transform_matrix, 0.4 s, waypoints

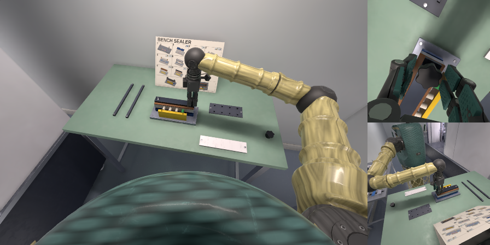R 689 -79 126, 1 1 -100, -100 5 -1, 52. Base. Head -3 54. Camera 123 -5 696, 59 -3 -81, -5 -100 0
matrix: -0.054 -0.998 0.012 0.689 -0.998 0.054 0.010 -0.079 -0.010 -0.012 -1.000 0.126; gripper: 0.052
base: 0.000 0.000 0.000
head: -0.055 0.940

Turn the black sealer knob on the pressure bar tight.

matrix: 0.518 -0.855 0.013 0.689 -0.855 -0.518 0.017 -0.078 -0.008 -0.020 -1.000 0.123
head: -0.051 0.936
